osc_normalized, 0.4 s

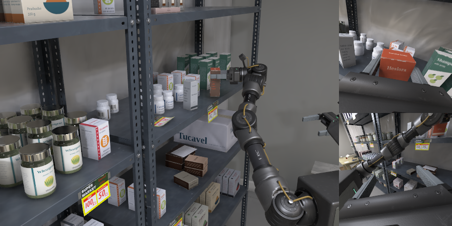R 372 -53 326, 8 99 -7, 98 -7 16, 110. L 697 272 502, 42 91 -4, 91 -42 0, 71. Camera -750 855 838, 92 -23 -32, -25 -97 -1

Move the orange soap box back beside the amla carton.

[0.000, 0.000, 0.000, 0.000, 0.000, 0.000, -1.00, 0.004, -0.002, 0.016, 0.000, 0.000, 0.000, -0.12]
